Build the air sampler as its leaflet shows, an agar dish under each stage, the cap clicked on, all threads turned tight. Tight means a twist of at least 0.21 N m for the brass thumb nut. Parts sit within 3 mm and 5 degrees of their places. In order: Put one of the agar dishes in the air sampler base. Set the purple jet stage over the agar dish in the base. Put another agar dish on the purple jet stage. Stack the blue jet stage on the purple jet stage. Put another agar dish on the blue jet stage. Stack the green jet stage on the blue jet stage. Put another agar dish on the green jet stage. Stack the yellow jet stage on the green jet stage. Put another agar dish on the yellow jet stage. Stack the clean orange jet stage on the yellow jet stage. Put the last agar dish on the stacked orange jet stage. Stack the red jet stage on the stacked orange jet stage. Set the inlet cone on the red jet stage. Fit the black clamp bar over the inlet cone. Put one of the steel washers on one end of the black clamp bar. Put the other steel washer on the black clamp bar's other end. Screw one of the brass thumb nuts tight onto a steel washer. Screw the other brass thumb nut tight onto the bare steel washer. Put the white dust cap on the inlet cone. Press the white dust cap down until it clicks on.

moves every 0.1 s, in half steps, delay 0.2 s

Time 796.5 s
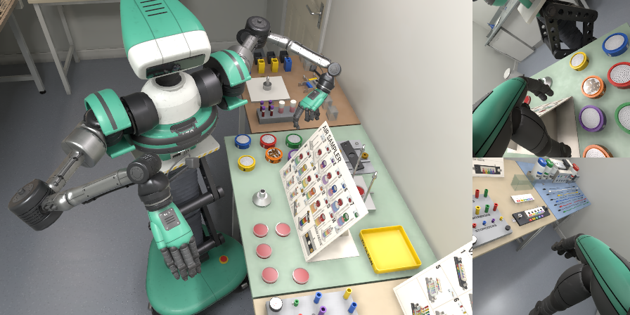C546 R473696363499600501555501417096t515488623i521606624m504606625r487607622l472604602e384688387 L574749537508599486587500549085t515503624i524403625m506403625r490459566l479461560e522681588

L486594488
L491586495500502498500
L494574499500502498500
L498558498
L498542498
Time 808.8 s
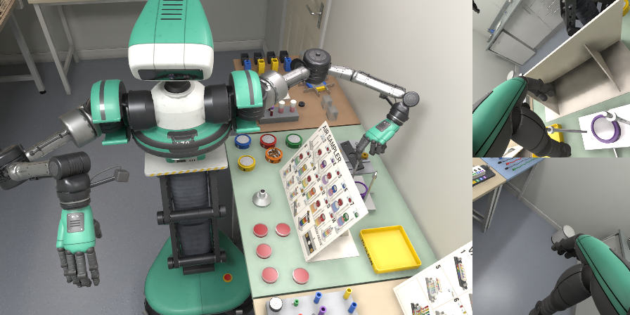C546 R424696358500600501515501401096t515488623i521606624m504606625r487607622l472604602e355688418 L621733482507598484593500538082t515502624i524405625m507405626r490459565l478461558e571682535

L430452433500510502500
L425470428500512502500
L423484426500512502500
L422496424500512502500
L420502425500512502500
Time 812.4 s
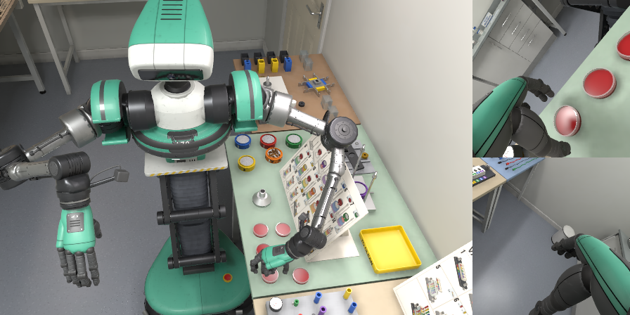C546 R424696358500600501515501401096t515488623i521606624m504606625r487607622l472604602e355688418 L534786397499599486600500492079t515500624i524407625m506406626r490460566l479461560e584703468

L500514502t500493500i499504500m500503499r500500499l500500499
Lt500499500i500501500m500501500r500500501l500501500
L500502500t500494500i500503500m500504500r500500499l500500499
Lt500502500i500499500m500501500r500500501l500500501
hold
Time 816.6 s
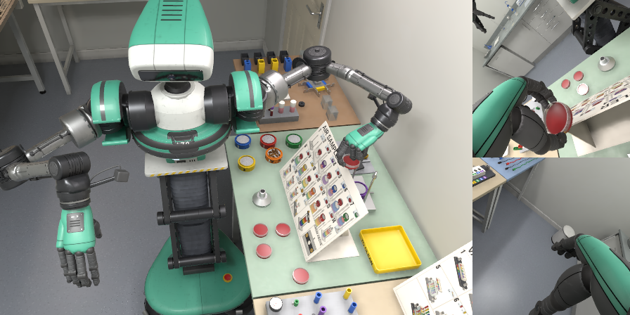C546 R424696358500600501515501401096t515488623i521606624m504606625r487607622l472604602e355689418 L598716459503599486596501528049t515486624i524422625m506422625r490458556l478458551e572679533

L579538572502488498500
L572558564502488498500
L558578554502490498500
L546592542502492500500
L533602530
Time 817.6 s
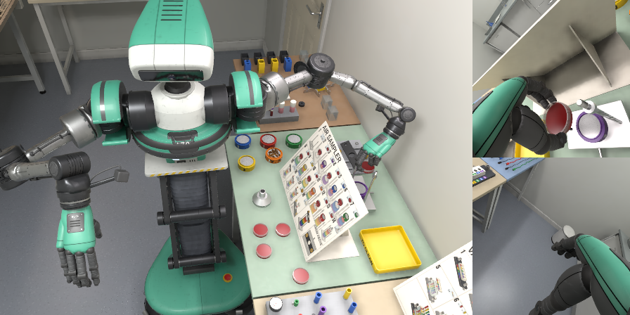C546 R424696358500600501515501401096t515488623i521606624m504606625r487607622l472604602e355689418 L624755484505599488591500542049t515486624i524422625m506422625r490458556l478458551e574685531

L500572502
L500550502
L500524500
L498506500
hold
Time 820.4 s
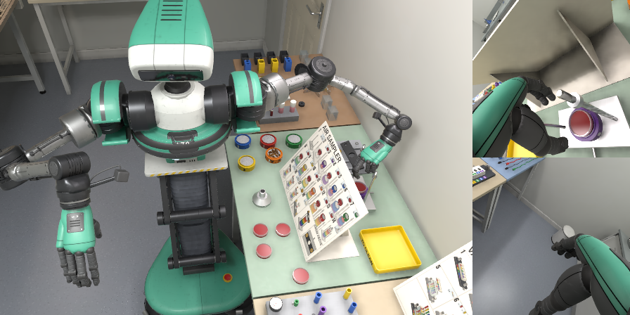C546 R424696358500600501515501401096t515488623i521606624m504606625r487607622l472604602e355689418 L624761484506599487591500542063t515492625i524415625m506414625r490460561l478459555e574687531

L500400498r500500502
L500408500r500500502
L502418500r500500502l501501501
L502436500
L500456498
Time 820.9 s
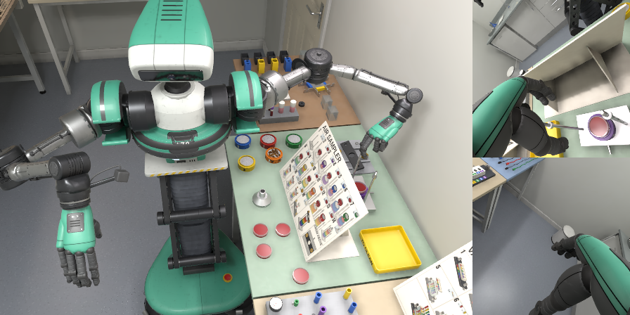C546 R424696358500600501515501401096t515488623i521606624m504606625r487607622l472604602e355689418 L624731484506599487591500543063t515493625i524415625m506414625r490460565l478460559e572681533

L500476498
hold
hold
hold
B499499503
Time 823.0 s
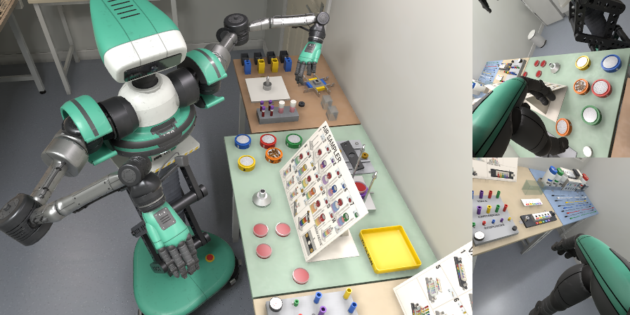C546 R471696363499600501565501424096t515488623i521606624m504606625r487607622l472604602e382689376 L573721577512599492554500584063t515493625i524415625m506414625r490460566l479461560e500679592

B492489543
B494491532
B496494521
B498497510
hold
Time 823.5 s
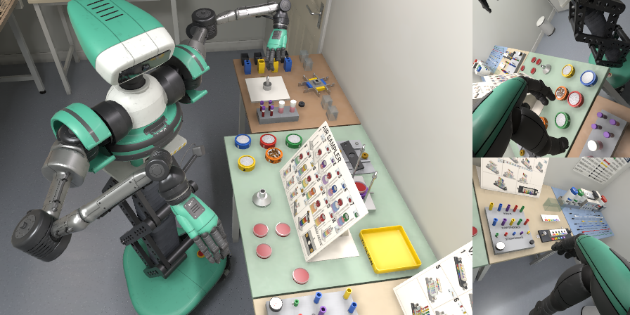C546 R485696371499600501579501438096t515488623i521606624m504606625r487607622l472604602e395689367 L543721601513599495536500593063t515493625i524415625m506414625r490460566l479461560e471679600

hold
hold
hold
hold
L493480491500502500500t500501500i500497500m500498500
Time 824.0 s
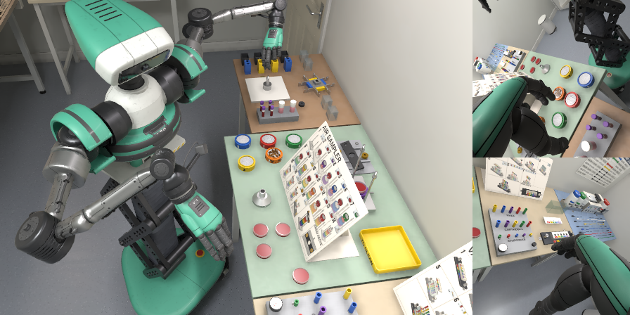C546 R488696373499600501580501441096t515488623i521606624m504606625r487607622l472604602e396689366 L539721603513599495534500594063t515493625i524415625m506414625r490460566l479461560e468679601

L487466478500506500500t500507500i500492500m500492500e488480500
L473476451500512500500t500510500i500489500m500489500e470474500
L457494427500520500500e454482501
L449510414500524500500
L447522411498524500500
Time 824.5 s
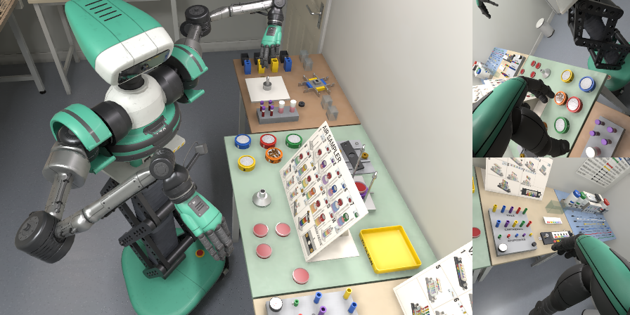C546 R488696373499600501580501441096t515488623i521606624m504606625r487607622l472604602e396689366 L536716598513599495538500592077t515499625i524407626m506407626r490460566l479461560e465676601

L447536413498522500500
L452550416498522500500
L457564423498520500500
L460576433498518500500
L466586444498516500500
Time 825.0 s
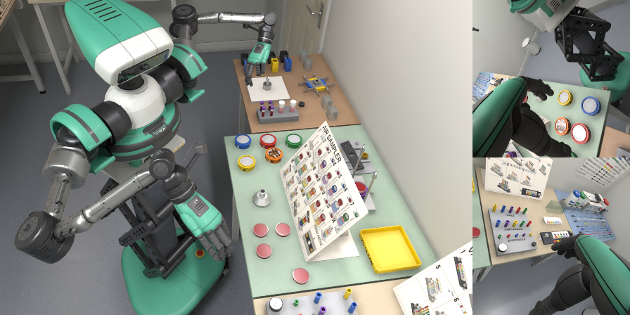C546 R487696373499600501580501441096t515488623i521606624m504606625r487607622l472604602e396689366 L523724575512599493557499582085t515503624i524403625m506403625r490460566l479461560e453677601

L471592454498514500500
L478598463498510500500
L484602470498508500500
L487604478500506500500
L490604483500504500500
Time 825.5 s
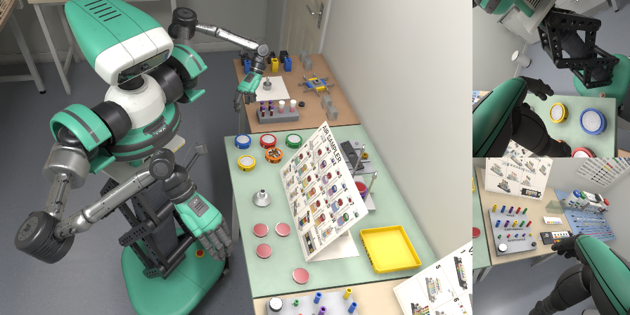C546 R487696373499600501580501441096t515488623i521606624m504606625r487607622l472604602e396689366 L515748560511599491568500574085t515503624i524403625m506403625r490460566l479461560e453680601

L493596491
L495586495
L498568498
L498546500500502500500e520518499
L500524500
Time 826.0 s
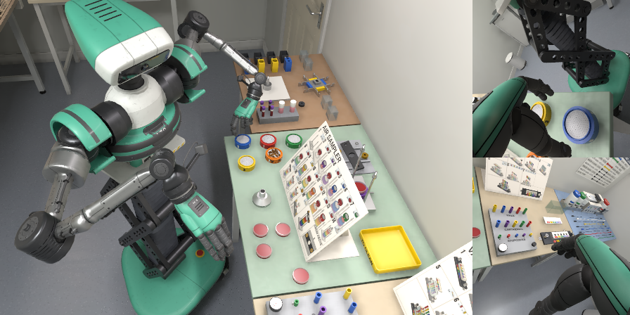C546 R488696373499600501580501441096t515488623i521606624m504606625r487607622l472604602e396689366 L512775556510599490570500571085t515503625i524403625m506403625r490460566l479461560e463683602

L500506500500500498500
hold
hold
hold
hold
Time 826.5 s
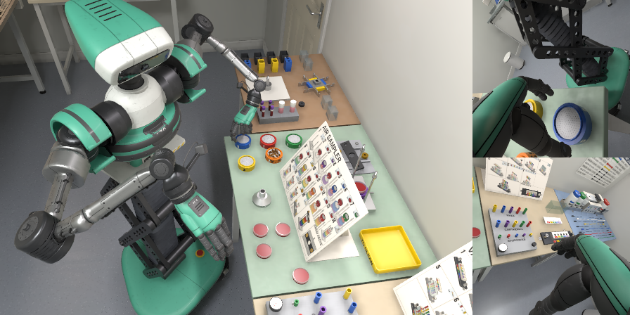C546 R488696373499600501580501441096t515488623i521606624m504606625r487607622l472604602e396688366 L512782556510599490571500571085t515503625i524403625m506403625r490460566l479461560e466686601

L504518501
L507538505
L505546505
L500542502
L500532500
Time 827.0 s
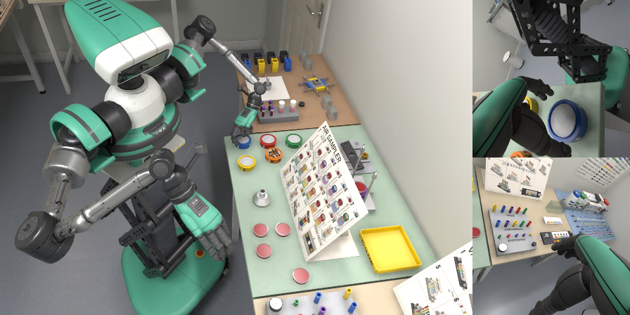C546 R487696373499600501580501441096t515488623i521606624m504606625r487607622l472604602e396688366 L513786557510599490570500571085t515503625i524403625m506403625r490460566l479461560e468687601

L500520500
hold
hold
hold
Lt500496500i500505500m500505500
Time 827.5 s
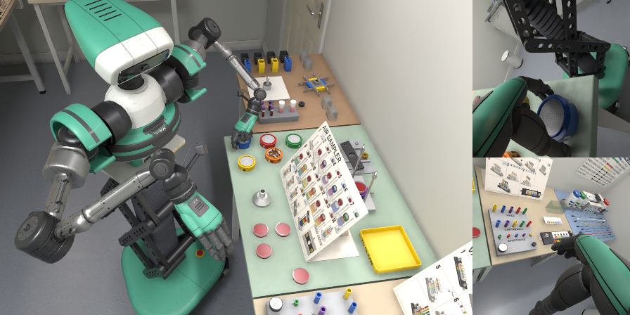C546 R487696373499600501580501441096t515488623i521606624m504606625r487607622l472604602e396688366 L513793557510599490571500571085t515503625i524403625m506403625r490460566l479461560e473689600

hold
Lt500496500i500505500m500505500
Lt500496500i500505500m500505500
Lt500496500i500505500m500505500
Lt500496500i500505500m500505500
L500500500t500501500i499500500m500505500
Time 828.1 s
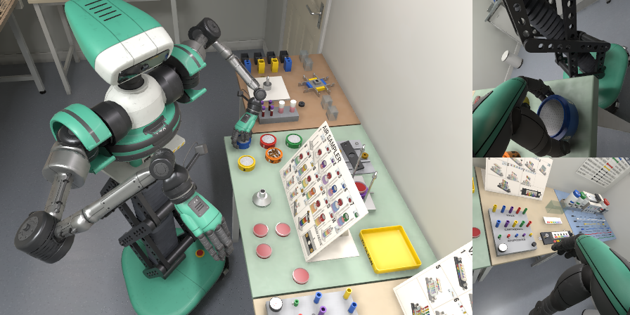C546 R488696373499600501580501441096t515488623i521606624m504606625r487607622l472604602e396688366 L513793557510599490571500571074t515498625i524410625m506409625r490460566l479461560e473689600

Lt500498500i499501500m500501500
L500500500t500491500i499503500m500502499r500499498l500499498
Lt500485500i500506500m500504499r500500497l501500497
L500488500i500507500m500505499r500500497l501500497
L500468500t501486500i500508500m500507499r500500497l501500497
L500444500r500500497
L500422498r500500497l500500498
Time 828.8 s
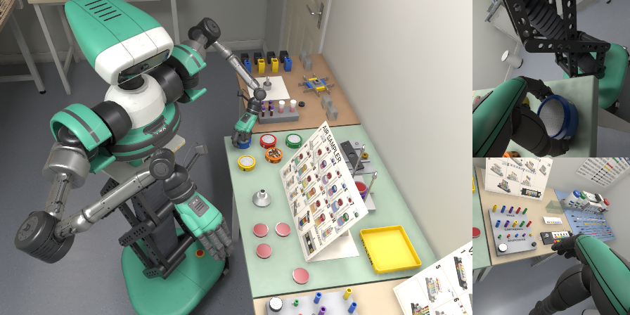C546 R488696373499600501580501441096t515488623i521606624m504606625r487607622l472604602e396688366 L513793557510599490571500571068t515495624i524412625m506412625r490460564l479461558e472689601

L498408498r500500497l500500498
L500400500e450478503
L502396500m500507500r500499497l500499498e452484501
L502394500e463484497
L500394500e467486497
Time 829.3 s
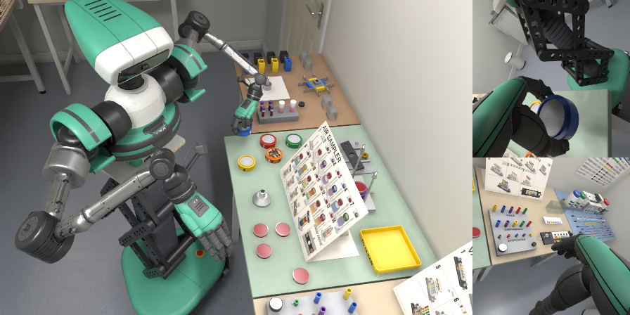C546 R487696373499600501580501441096t515488623i521606624m504606625r487607622l472604602e396688366 L513771557511599490571499571068t515495624i524412625m506413625r490460559l479461554e461683602

L500394498i499508500r500499499l500499499
L500398498
L500410500
L502424500r499499499l500499499
L502442500
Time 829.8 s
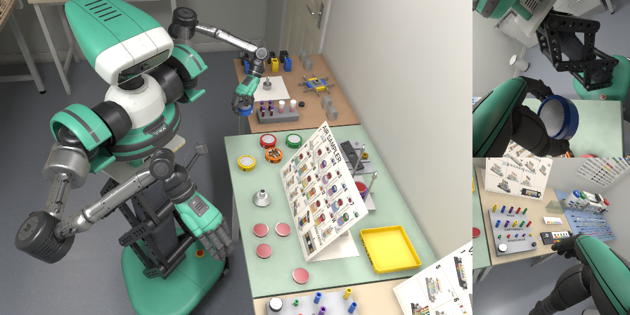C546 R488696373499600501580501441096t515488623i521606624m504606625r487607622l472604602e396688366 L513743557511599490570499571068t515496624i524413625m506413625r490459557l478459552e452679601

L502464500
L502484500
L500496500
hold
hold
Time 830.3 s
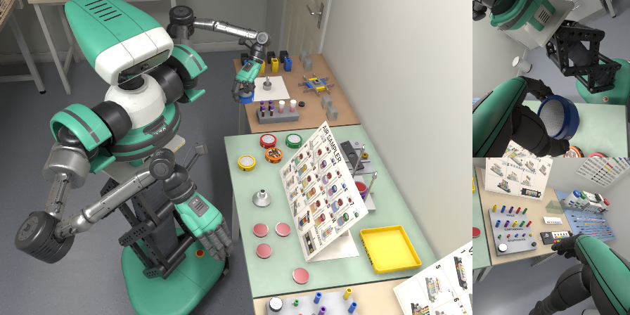C546 R488696373499600501580501441096t515488623i521606624m504606625r487607622l472604602e396689366 L513730557510599490570500571068t515496624i524413625m506413625r490458556l478458551e450677601

B501502496
B504506485
B508512469
B513519454
B516524442
B519526434
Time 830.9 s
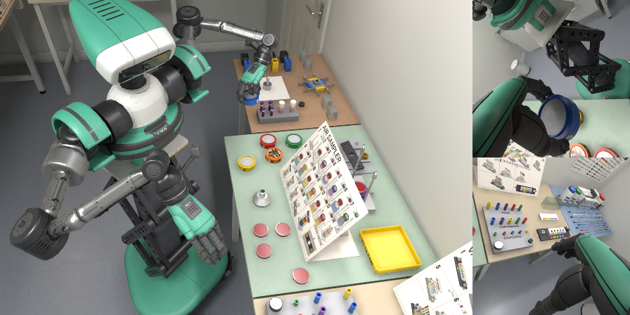C546 R484696371500600501578501437096t515488623i521606624m504606625r487607622l472604602e394689368 L518729554510599490574499568068t515495624i524413625m506414625r490458556l478458551e458677600

B520527431
B519527432
B517524438
B514520447
B511516460
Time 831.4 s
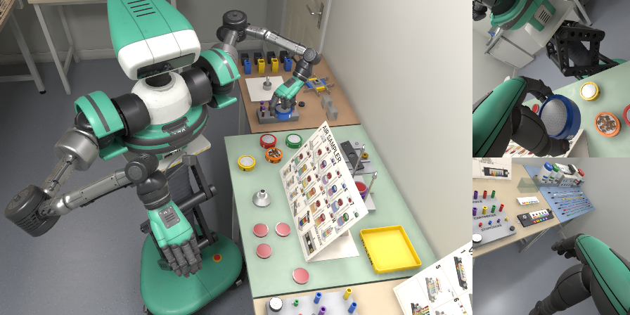C546 R473696364499600501560501420096t515488623i521606624m504606625r487607622l472604602e383689383 L549730534507599487588500548067t515495624i524413625m506414626r490458556l478458551e501677593

B506510475
hold
hold
L492496501
hold
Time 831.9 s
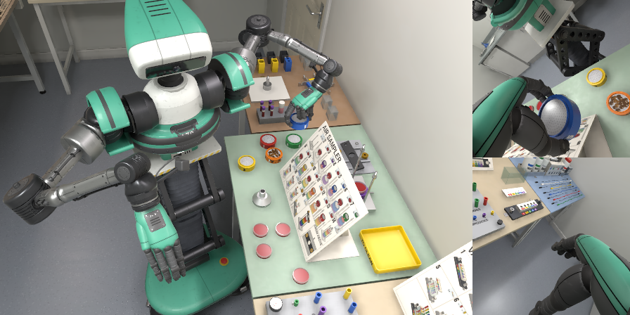C546 R465697361499600501550501413096t515488623i521606624m504606625r487607622l472604602e378689392 L563730520505599487593500537067t515495624i524413625m506414626r490458556l478458551e523677585

hold
hold
hold
hold
hold
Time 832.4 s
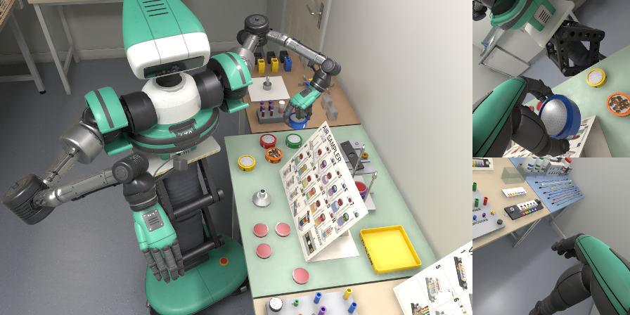C546 R465697361499600501550501413096t515488623i521606624m504606625r487607622l472604602e378689392 L562730520505599487593500537067t515495624i524413625m506414626r490458556l478458551e522677585

L504478497
L515458492
L535450479
L558454467500498500500
L575464457
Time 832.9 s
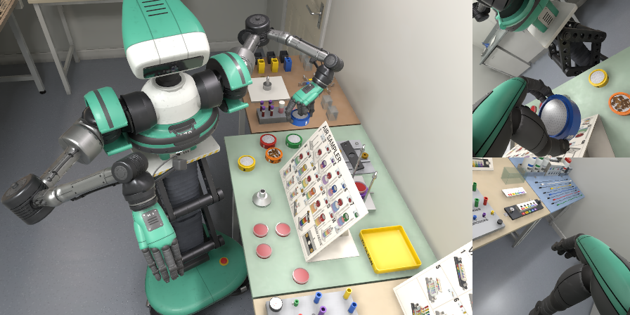C546 R464696362499600501550501413096t515488623i521606624m504606625r487607622l472604602e378689392 L564724519506599487593500537067t515495624i524413625m506414626r490458556l478458551e524677585

L586474449502498500500
L589484447502496500500
L591492447
L591498447500498498500
L591504447500498498500
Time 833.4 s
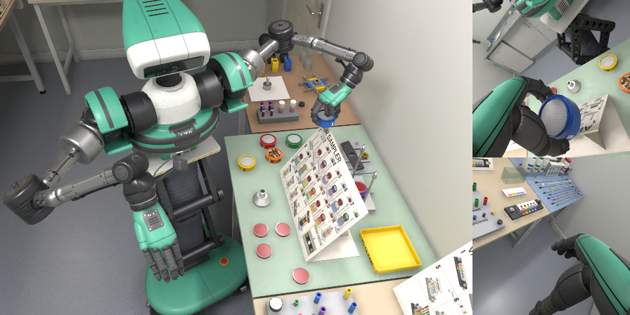C546 R464696362499600501550501413096t515488623i521606624m504606625r487607622l472604602e378689392 L583717508505599487592500539067t515495624i524413625m506414626r490458556l478458551e545677574

L591516447500496498500
L588528449
L582544454
L573560459501498496500
L560578465
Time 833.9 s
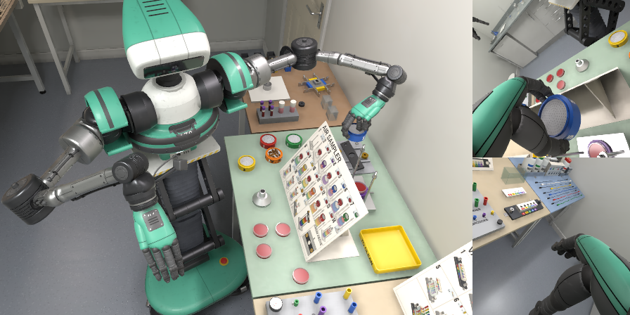C546 R464696362499600501550501413096t515488623i521606624m504606625r487607622l472604602e378689392 L610721492504599487591501541067t515495624i524413625m506414626r490458556l478458551e564682554

L547590475
L532598483500498498500
L521604491
L512606498
L504604501
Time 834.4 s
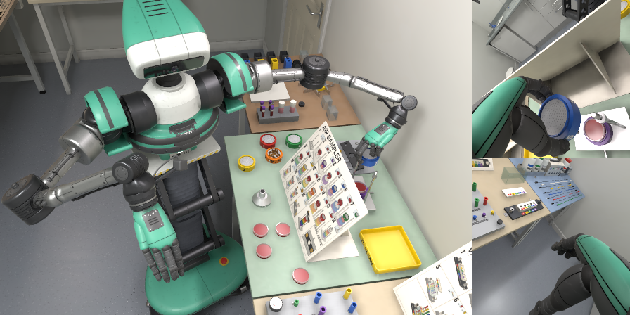C546 R464696361499600501550501413096t515488623i521606624m504606625r487607622l472604602e378689392 L623744485505599487590501543067t515495624i524413625m506414626r490458556l478458551e572690536

L500594502
L500584500
L500564500
L498544500
L500522500
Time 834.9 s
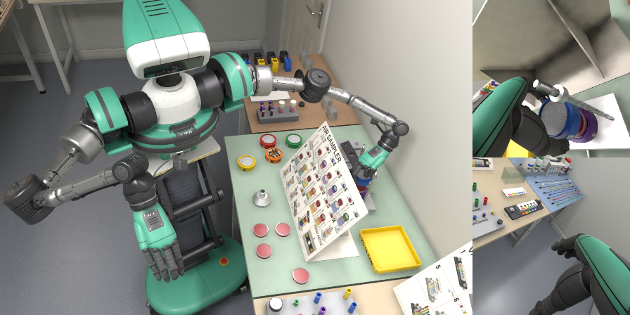C546 R464696362499600501550501413096t515488623i521606624m504606625r487607622l472604602e378689392 L624769484506599487591500542067t515495624i524413625m506414626r490458556l478458551e573699528

L500506502
hold
hold
hold
hold
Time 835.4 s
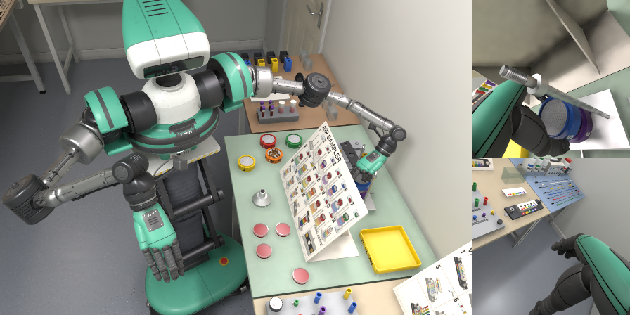C546 R464696362499600501550501413096t515488623i521606624m504606625r487607622l472604602e378689392 L624774485506599487590500543067t515495624i524413625m506414626r490458556l478458551e572701526

L499510496
L501522494
L501530494
L502530498
L500522500
L500512500
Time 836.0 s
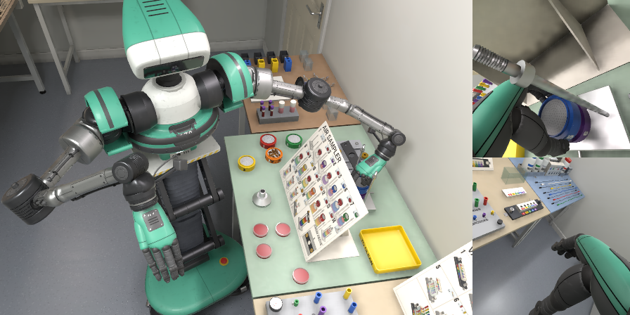C546 R464696362499600501550501413096t515488623i521606624m504606625r487607622l472604602e378689392 L624779484506599487590500543067t515495624i524413625m506414626r490458556l478458551e572704522

hold
L498502500
hold
hold
hold
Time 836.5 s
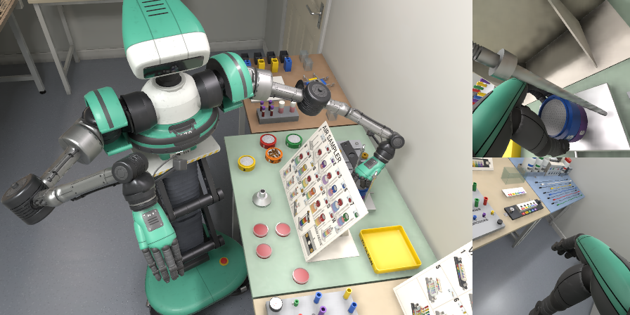C546 R464696362499600501550501413096t515488623i521606624m504606625r487607622l472604602e378688392 L624781484506599487590500543067t515496624i524413625m506414625r490458556l478458551e572706519

hold
hold
Lt501487500i499507500m500505499r500499500
L500500500t500494500i500503500m500502500
Lt500501500i500499500m500499500r500501500
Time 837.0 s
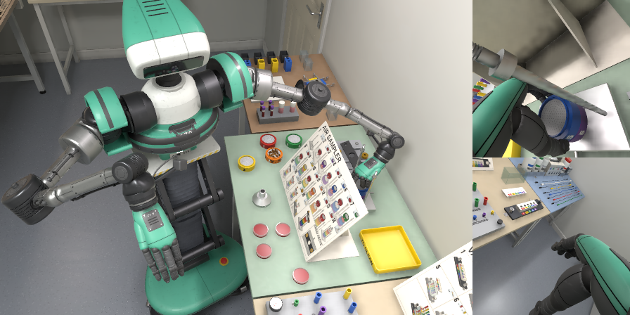C546 R464696362499600501550501413096t515488623i521606624m504606625r487607622l472604602e378689392 L624781484506599487590500543067t515496624i524413625m506414625r490458556l478458551e572706520

L500494500t500501500m500499500r500501500
L500476502t500501500i500498500m500498500e505478518
L500454502t500502500i500498500m500498500
L500430500t500504500i500496500m500496500
L500414500t500504500i500494500m500493500r500501502l500502503
L500400500r500501506l500501503
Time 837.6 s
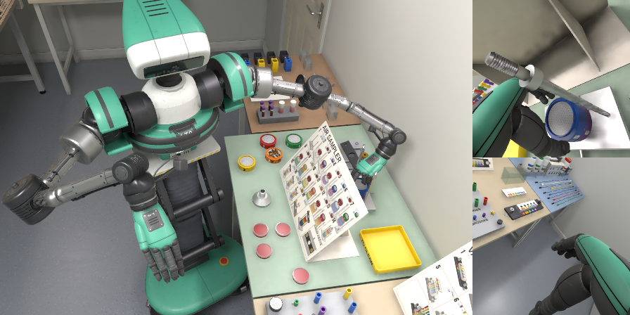C546 R465696361499600501550501413096t515488623i521606624m504606625r487607622l472604602e378688392 L624775484506599488591500542073t515499624i524410625m506411625r490458556l478458551e573702523

L500394500i500498500r500501505l501502506
L496392499l501500503
L493394495r500500502l500500503
L486396490r500500502l500500502
L475398483r500500502
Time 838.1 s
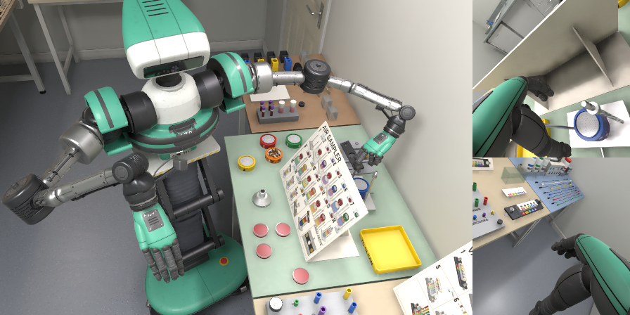C546 R464696362499600501550501413096t515488623i521606624m504606625r487607622l472604602e378688392 L624747483506599487591500543082t515502624i524405625m506405625r490460562l478460556e572692533

L462406475r500500502
L449416465r500500502l501500501
L435432457r500500502
L424450450l500501501
L415470445l500501501
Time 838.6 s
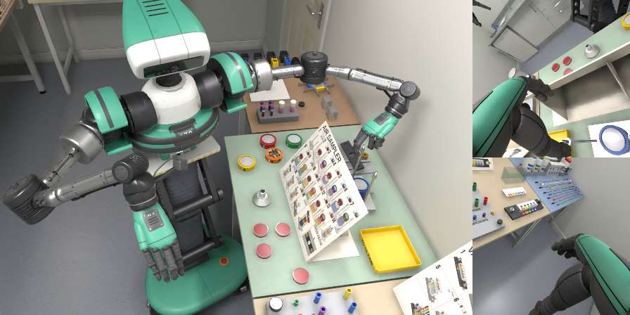C546 R464696362499600501550501413096t515488623i521606624m504606625r487607622l472604602e378688392 L614722477507599487590499543083t515502624i524405625m506405625r490460565l479460559e571687538

L411486442
L411496440
L411504440
L411510440
L411514440
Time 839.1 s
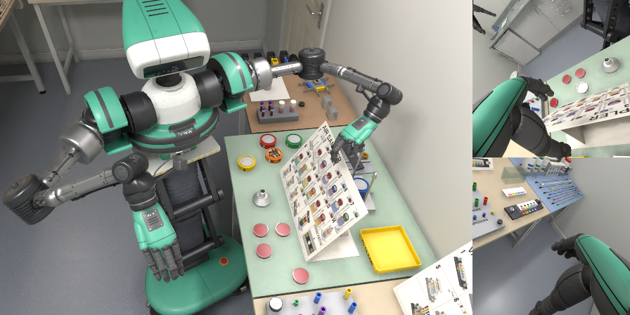C546 R464696362499600501550501413096t515488623i521606624m504606625r487607622l472604602e378688392 L591716462507599488590499543083t515502624i524405625m506405625r490460566l478461560e570685543

L411518442
L411522442e509504479
L413528442e512504470
L415534443
L417544445
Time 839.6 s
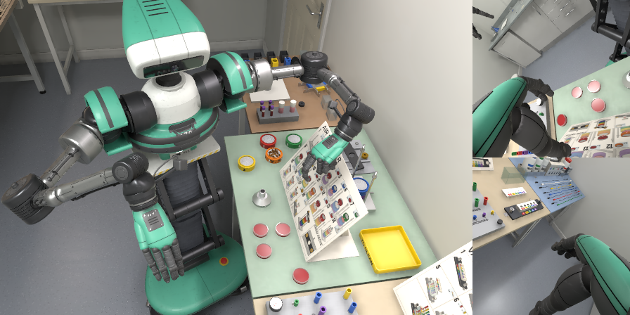C546 R464696362499600501550501413096t515488623i521606624m504606625r487607622l472604602e378688392 L567720445506599488590499543083t515502624i524405625m506405625r490460566l478461560e571687539

L420548447
L424556450
L431566455
L438576460
L444582464e502522457
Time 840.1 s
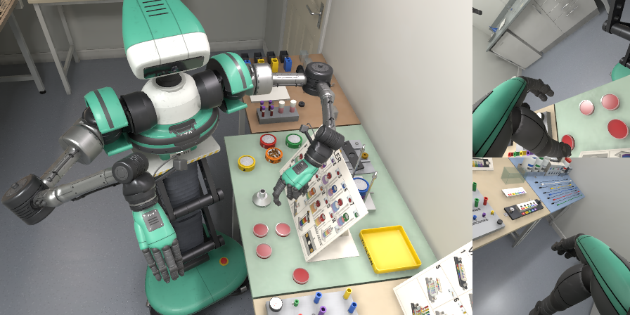C546 R464696361499600501550501413096t515488623i521606624m504606625r487607622l472604602e378689392 L546734431506599488590500543083t515502624i524405625m506405625r490460566l478461560e574691528

L453590468e498528460
L462596473e495536464
L469602482e493534469
L478602487
L486596490
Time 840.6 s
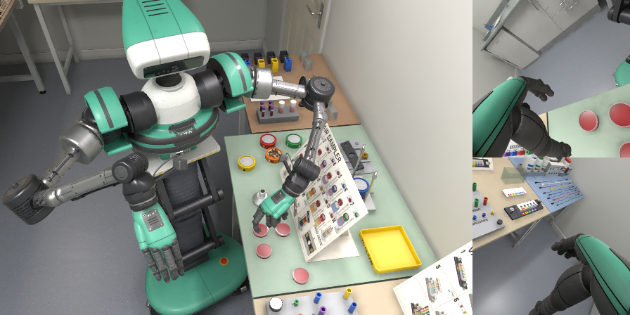C546 R464696361499600501550501413096t515488623i521606624m504606625r487607622l472604602e378688392 L533757422506599488591500542082t515502624i524405625m506405625r490460566l478461560e574699516

L491586495
L496568499
L498548500
L500524500
hold
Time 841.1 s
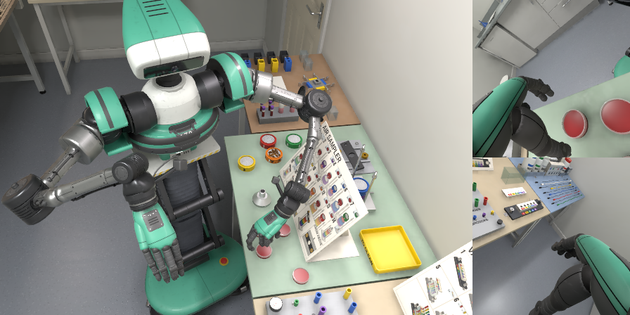C546 R464696361499600501550501413096t515488623i521606624m504606625r487607622l472604602e378689392 L530780420506599488590500543082t515502624i524405625m506405625r490460566l478461560e571708511

L500500502
hold
hold
hold
L502526500t500495500i500505500m500505500
L506552499
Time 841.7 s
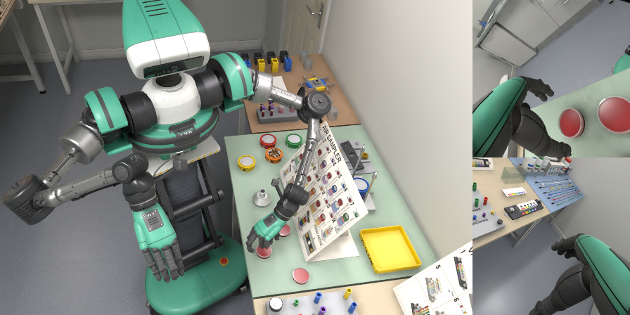C546 R464696362499600501550501413096t515488623i521606624m504606625r487607622l472604602e378689392 L530782420506599487590500543082t515502624i524405625m506405625r490460566l478461560e571709510

L504548499t500495500i500505500m500505500
L502528500t500499500i500501500m500501500
L500518500t500494500i500503500m500503499r500500499l500500499
L500516500t500498500m500502500r500500501l501500500
Lt500496500i500503500m500502500r500499500
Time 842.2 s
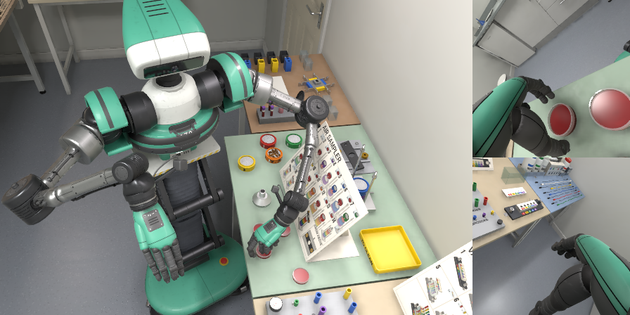C546 R464697361499600501550501413096t515488623i521606624m504606625r487607622l472604602e378689392 L531791420506599487591500543072t515497624i524410625m506410625r490460566l478461560e569713509

L500502500t499500500i500501500r500500501
hold
Lt500501500
Lt500497500i500503500m500503500
Lt500495500i500505500m500505500
Li500505500m500505500
Lt500496500i500505500m500505500
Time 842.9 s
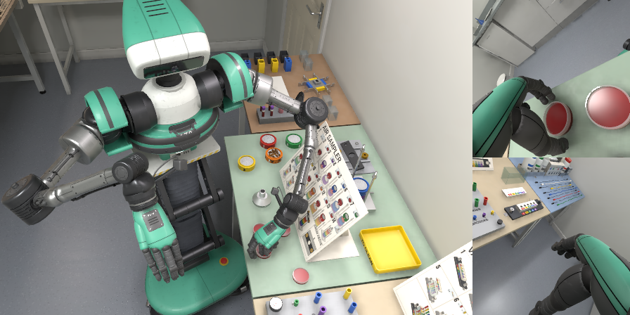C546 R464696361499600501550501413096t515488623i521606624m504606625r487607622l472604602e378689392 L531793420506599487591500543065t515493624i524414625m506413625r490460566l479461560e569714508

Lt500496500i500505500m500505500
Lt500496500i500505500m500505500
Lt500496500i500505500m500505500
Lt500501500i500499500m500505500
Lt500497500i500501500m500501500r500500499
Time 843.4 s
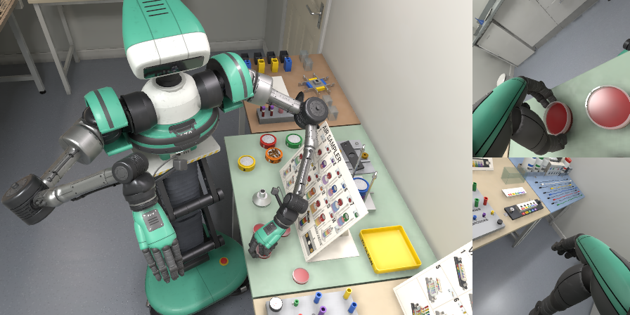C546 R464696361499600501550501413096t515488623i521606624m504606625r487607622l472604602e378689392 L531793420506599487590500543052t515487624i524421625m506421625r490460566l479461560e569714508

Lt501491499i499503500m500502499r500500498l500500498
Lt501485498i499506499m500504498r500500497l500500497
Li499506499m500505498r500500497
L500496500t501486499i500508499m500507499r500500497l501500497
L500476500r500500497
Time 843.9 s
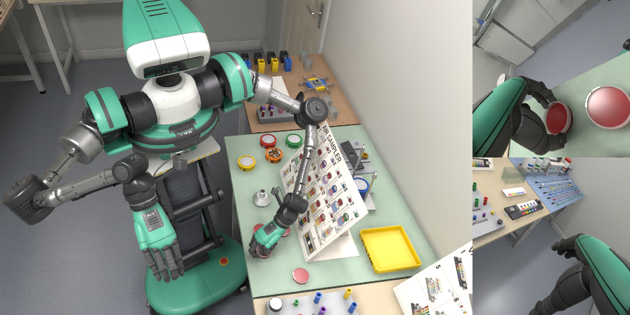C546 R464696361499600501550501413096t515488623i521606624m504606625r487607622l472604602e378689392 L531793420506599487590500543049t515486624i523422625m506423625r490460564l479461558e569714508

L500452502r500500497l501499498
L503428504r500500497l500500498e514464512
L507410505
L513398508t500486498r500499497l500500498
L518394512
